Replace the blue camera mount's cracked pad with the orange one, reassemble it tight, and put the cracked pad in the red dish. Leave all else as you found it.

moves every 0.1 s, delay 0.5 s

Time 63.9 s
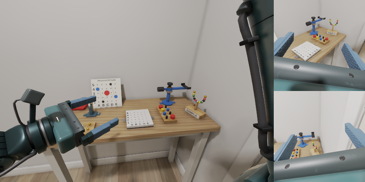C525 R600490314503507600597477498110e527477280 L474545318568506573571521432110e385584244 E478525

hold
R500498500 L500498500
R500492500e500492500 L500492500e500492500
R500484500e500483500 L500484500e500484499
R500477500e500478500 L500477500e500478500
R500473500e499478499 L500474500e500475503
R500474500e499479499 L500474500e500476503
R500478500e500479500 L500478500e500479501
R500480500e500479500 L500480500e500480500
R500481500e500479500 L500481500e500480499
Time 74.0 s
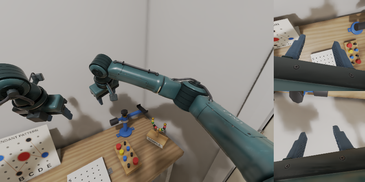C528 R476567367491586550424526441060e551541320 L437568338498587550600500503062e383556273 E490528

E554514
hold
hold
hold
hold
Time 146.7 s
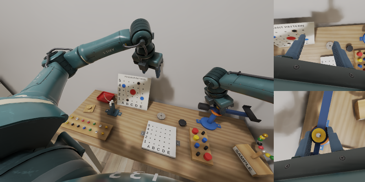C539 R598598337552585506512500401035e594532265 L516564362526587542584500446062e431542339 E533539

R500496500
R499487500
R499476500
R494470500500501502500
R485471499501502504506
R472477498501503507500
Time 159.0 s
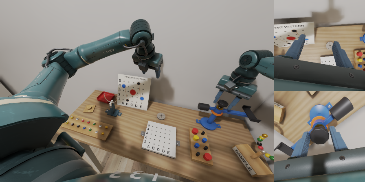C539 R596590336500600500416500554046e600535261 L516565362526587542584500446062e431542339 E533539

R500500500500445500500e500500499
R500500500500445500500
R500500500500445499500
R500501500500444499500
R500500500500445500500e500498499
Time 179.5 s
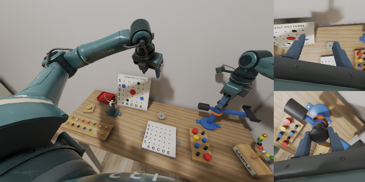C539 R596591336500600499585500553038e599535261 L516564362526587542584500446062e431542339 E533539

R500500500500475499500
R499499501500458500500
R500500500500450500500
R500500500500448500500e500499499
R500500500500448500500
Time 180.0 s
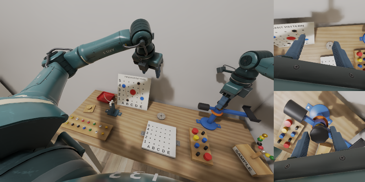C539 R596591336500600500584500555047e600534261 L516564362527587542584500446062e431542339 E533539

R500499500500448500500
R500500500500448500500
R500500500500448500500
R500500500500448500500e500499499
R500501500500448500500
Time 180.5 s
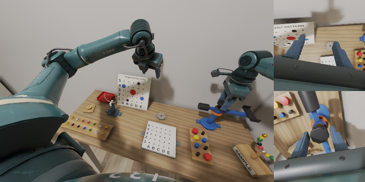C539 R596591336500600500519500598047e599534261 L516564362526587542584500446062e431542339 E533539

R500500500500448500500
R500500500500448500500
R500500500500448500500e500500499
R500500500500448500500
R500500500500448499500
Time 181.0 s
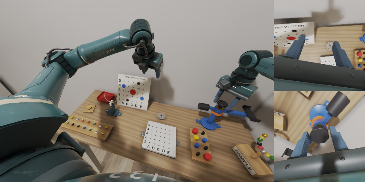C539 R596591336500600500430500572047e600535261 L516564362526587542584500446062e431542339 E533539

R500501500500448500500
R500500500500448500500e500498499
R500500500500448500500
R500499500501449499500
R500501500500448500500
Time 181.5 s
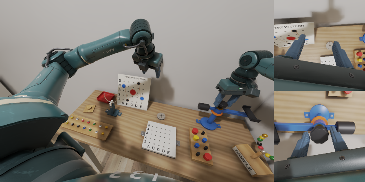C539 R596591336500600500401500484047e600536261 L516564362527587542584500446062e431542339 E533539

R501500500500448500500
R500500500500451500460e500497499
R500500500500467500460
R500499500500488500460
R499499499500518500490
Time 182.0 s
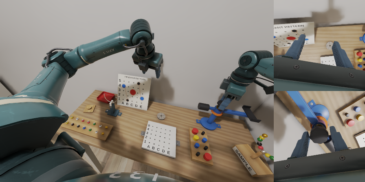C539 R596591336500600500457500410047e600537261 L516565362527587542584500446062e431542339 E533539

R499499499500542500490
R499499499500553500490
R499499500500556500500
R499499500500557500500e499497501
R499499500500556501500
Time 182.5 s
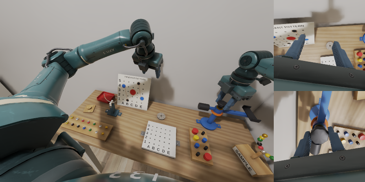C539 R596591336500600500513500401038e600536261 L516565362526587542584500446062e431542338 E533539

R500499500500555501500
R500499500500555501500e500499500
R500499500500555501500
R500499500500556501500
R500499500500556501500e500498499
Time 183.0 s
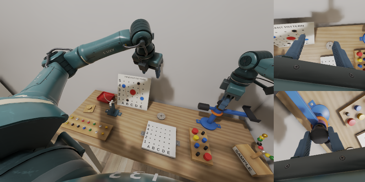C539 R596591336501600500423501436038e600536261 L516565362526587542584500446062e431542339 E533539

R500499500500556501500
R500499500500556501500
R500499500501556501500e501496500
R500499500501555501500
R500499500501553501500
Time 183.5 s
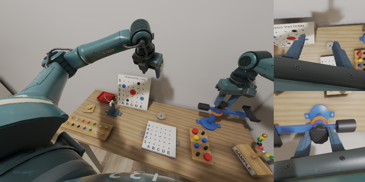C539 R596591336501600500405501532038e600536261 L516565362527587542584500446062e431542339 E533539

R501499500501541501500
R501499500501528500500
R501499500501522500500
R501499499501521500500
R501499499501522500500e502496499
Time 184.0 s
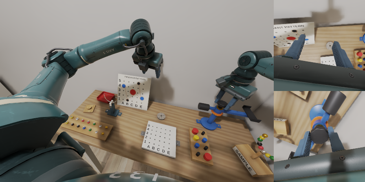C539 R596591336501600499478501598038e599535261 L516564362527587542584500446062e431542338 E533539

R501499499501522500500
R501499499500522500500
R501499499500522500500
R501499499500523500500
R501499499500524500500
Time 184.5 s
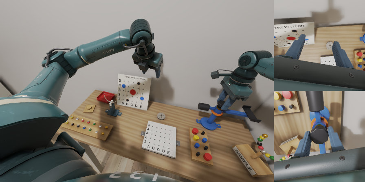C539 R596591336500600500526500597038e599535261 L516565362526587542584500446062e431542338 E533539

R501499499500524499500
R501499499500524500500
R500499499500525500500
R500499500499523500500e497496502
R500499500499516500500
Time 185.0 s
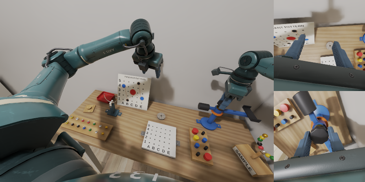C539 R596591336500600500558500582038e600535261 L516564362526587542584500446062e431542338 E533539

hold
hold
R500500500500504500512
hold
hold
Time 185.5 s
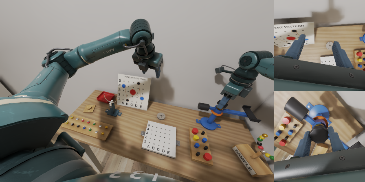C539 R596591336500600500581500559039e599534261 L516564362526587542584500446062e431542339 E533539

hold
R499499500 L501500500
R499496500 L505500497
R500491500 L511500493
R500483500501499500500 L519502488500501500500
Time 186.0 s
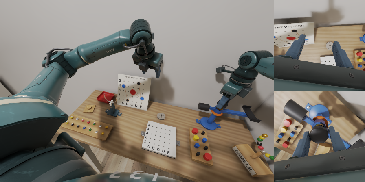C539 R596591336500600500584500553050e599534261 L516564362527587542584500446062e431542339 E533539

R498475501502498498500 L526506485500502500500
R495471504505494495500 L527515484500502500500
R491470508508489491500 L524525485500502500500
R486470512511483485500 L518537489499502500500
R482472515513480481500e498475494 L512545492499502500500
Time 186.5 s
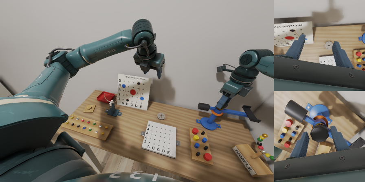C539 R596588336500600500585500553050e599532261 L519565360527587542584500446062e435542340 E533539

R481476516513480480500 L507550495500502500500
R482479514511482482500 L506552495500502500500
R487485510508486486500 L506553496500502500500
R493490506505491491500 L506551496500502500500
R497496503502496496500 L505546496499502500500e502517496
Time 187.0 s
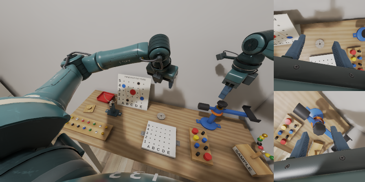C539 R591573340516597516571477567050e599522258 L531578353528587540582500443062e444549341 E533539

R499499501 L504538497
L503527499500501500500
L501516499
L500507499
hold
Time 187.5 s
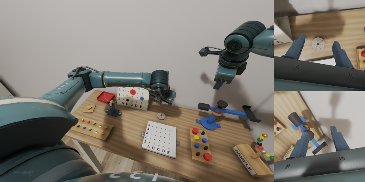C539 R584564346534587537543451576050e598516257 L535605351529588539580501440062e445561339 E533539

hold
hold
hold
hold
hold
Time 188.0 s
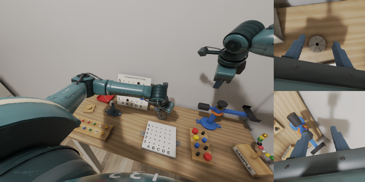C539 R584564346534587537543451576050e598516257 L536616350529588538579500439062e445565338 E533539

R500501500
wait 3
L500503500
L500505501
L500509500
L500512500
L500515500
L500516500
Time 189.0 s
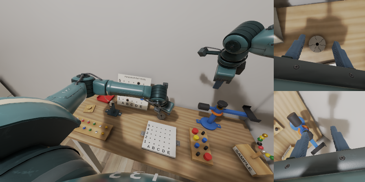C539 R584565346534587537543451576050e598516257 L536616350529588538579500439062e445565338 E533539

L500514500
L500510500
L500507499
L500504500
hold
